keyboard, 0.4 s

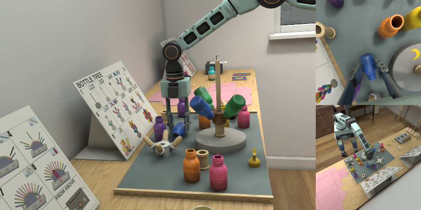R 43 416 1109, 1 100 1, 95 -1 -31, 42. Base. Camera 458, -2 28 96, 100 8 0

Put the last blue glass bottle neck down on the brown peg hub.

> r1 k4 j2 z11
